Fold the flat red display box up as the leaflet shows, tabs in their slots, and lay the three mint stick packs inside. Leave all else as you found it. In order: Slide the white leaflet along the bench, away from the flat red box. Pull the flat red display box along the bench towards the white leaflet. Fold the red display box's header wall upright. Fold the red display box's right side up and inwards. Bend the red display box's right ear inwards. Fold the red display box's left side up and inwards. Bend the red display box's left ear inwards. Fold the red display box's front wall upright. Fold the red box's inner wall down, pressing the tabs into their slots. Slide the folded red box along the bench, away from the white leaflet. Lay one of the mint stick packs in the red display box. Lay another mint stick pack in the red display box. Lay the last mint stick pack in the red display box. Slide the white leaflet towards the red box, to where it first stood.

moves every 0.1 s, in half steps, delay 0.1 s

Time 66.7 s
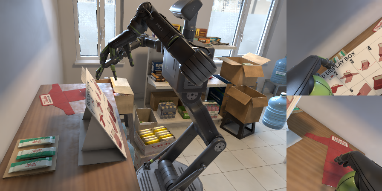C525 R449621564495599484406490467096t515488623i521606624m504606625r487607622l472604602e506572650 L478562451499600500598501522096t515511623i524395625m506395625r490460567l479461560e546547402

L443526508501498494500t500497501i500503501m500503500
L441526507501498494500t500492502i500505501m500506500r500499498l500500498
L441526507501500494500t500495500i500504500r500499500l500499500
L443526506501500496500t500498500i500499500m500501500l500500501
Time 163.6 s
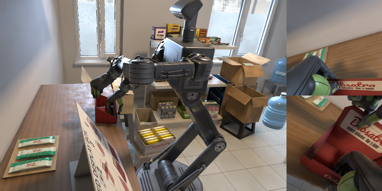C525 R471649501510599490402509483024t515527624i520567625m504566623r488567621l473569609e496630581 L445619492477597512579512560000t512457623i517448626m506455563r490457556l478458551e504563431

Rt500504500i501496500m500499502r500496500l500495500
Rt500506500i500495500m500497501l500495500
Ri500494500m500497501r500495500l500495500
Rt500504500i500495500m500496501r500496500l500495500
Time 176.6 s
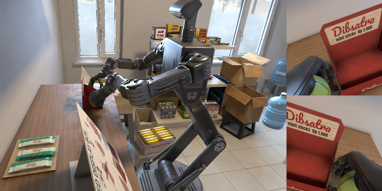C525 R430645562502594466400500494031t515524624i521570625m504570625r487571622l473573609e507614633 L441644515490594532595500530015t513474624i515432625m507457572r490459564l478461558e502587438

R483496523502498500500 L484498527e484498533
R490496516 L492498517e489496522
R493494523 L502494492e501496494
R495486532 L509486469m499500501e510492474
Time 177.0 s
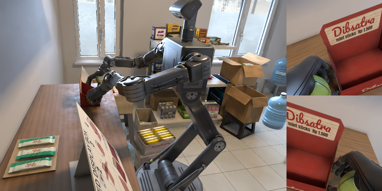C525 R425645569503594466400500493031t515524624i521570625m504570625r487571622l473573609e507612635 L436644521490594532595500530015t513474624i515431625m507457572r490459565l478461558e499587444

R499460534t499500500 L513458462t501502500i500499500m499500502r500501501l501500501e513476462
R501432531500500502500t498498500i500502500m500502500r500502500l500502500 L516432467t500503500i499498500e510464463
R502410519502490502500t498498500 L521412470t500502500m500500501e507448469
R503398507505478505500t498494500i500506500m500506500r500506500l500506500 L527404469496500501500t500504500i500497500
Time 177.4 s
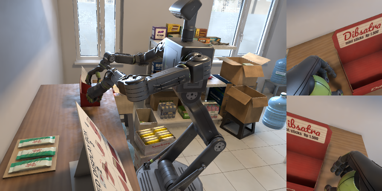C525 R424637576502594466400500493032t517523624i521570625m504570625r487571622l473573609e508606640 L438637515489594532595500531018t515476624i515430625m506457574r490460565l479461559e501583437

R500400492510462508500t499494500i500506500m500506500r500506499l500506500 L538404459491500502500
R498412479514450511500i500505500m500505500l500505500 L550410450487500503500t500506500i500494500
R497424469513444513500t500493500i500507500m500507500r500507500l500506500e472488488 L558414441485500505500e530440456
R497430467513442515500t500495500i500505500m500505500r500505500e452478469 L561414438482500506500t500505500i499495500e536438457
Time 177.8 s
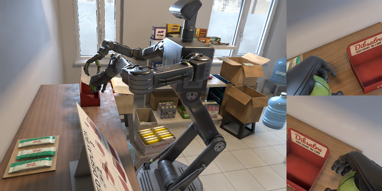C525 R424617575505596473406495467044t515517624i521577625m504577625r487577621l473580609e501599639 L446617507487595527595504531024t515480624i515426625m506457574r490460566l479461559e505571429

R497432469513440513500t500490500i500509500m500509500r500509500l500509500 L563414436482500506500t500505500i500496500e542440456
R496438470513446513500t500493500m500507500 L563414436480500506500t500505500i500495500
R498460481508466508500 L563414436480500506500t500505500i500495500
L561412438482500506500t500505500i500495500
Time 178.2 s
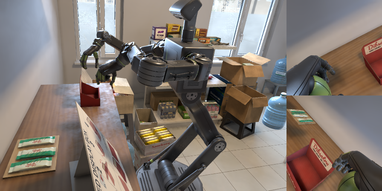C525 R423604569504599485428492431063t515508624i521586625m504586625r487586621l472589609e491594632 L459599493482597514595513530033t514486624i515420625m506457574r490460566l479461559e514558419

L563414438483500504500t500506500i500495500
L560420442483498504500i500496500
L537450463487498503500e537468482
R502498498 L513482487
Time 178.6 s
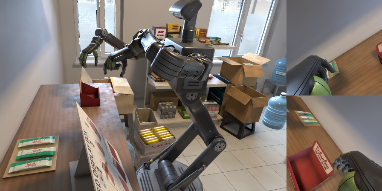C525 R422602568503599486432492427066t515506624i521587625m504588625r487588621l473590609e489593631 L472581479477597502594521528043t514493624i515414625m506457574r490460566l479461559e526548411

L500498498
hold
hold
hold
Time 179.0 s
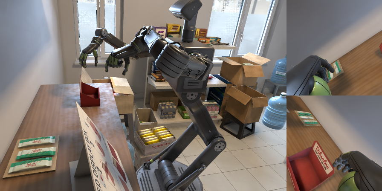C525 R422602568503599486432492427066t515506624i521587625m504588625r487588621l473590609e489593631 L473579478477597499593522528044t515494624i515413625m506457574r490460566l479461559e528546411

R506496499 L506498499
L507498497
R504496499
R502496498
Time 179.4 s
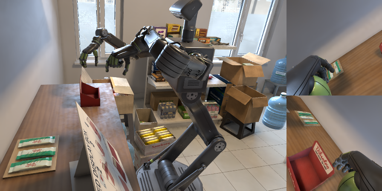C525 R423602568503599486432492427066t515506624i521587625m504588625r487588621l473590609e489593631 L474579477477597499593522528044t515494624i515413625m506457574r490460566l479461559e528546411

hold
hold
L526462473493500503500t500503500i500496500
L548434451487500505500
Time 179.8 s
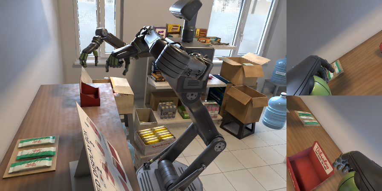C525 R423602568503599486432492427066t515506624i521587625m504588625r487588621l473590609e489593631 L474578477478597499594522528044t515494624i515413625m506457574r490460566l479461559e528546411

L541448462
L520482486496500501500
hold
L498500502
